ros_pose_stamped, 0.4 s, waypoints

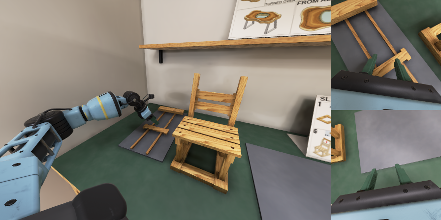R 456 -214 150, 55 16 -82, 27 -96 -1, 52. L 589 508 77, 57 -19 -80, -40 -91 -7, 49. Base. Head 43 26. Camera 202 63 435, 66 61 -44, 68 -73 0
right_pose: {position: {x: 0.4556, y: -0.2142, z: 0.1499}, orientation: {x: -0.945, y: -0.131, z: -0.295, w: 0.045}}
right_gripper: {position: 0.0517}
left_pose: {position: {x: 0.5885, y: 0.5077, z: 0.0766}, orientation: {x: 0.926, y: -0.206, z: 0.315, w: 0.032}}
left_gripper: {position: 0.0489}
base: {forward: 0.0000, left: 0.0000, turn_left: 0.000}
head: {pan: 0.751, tilt: 0.455}

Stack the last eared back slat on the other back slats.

right_pose: {position: {x: 0.4556, y: -0.2141, z: 0.1499}, orientation: {x: -0.945, y: -0.131, z: -0.295, w: 0.045}}
left_pose: {position: {x: 0.5799, y: 0.5123, z: 0.0833}, orientation: {x: 0.876, y: -0.398, z: 0.257, w: 0.090}}
left_gripper: {position: 0.0536}
base: {forward: 0.0000, left: 0.0001, turn_left: 0.000}
head: {pan: 0.750, tilt: 0.455}
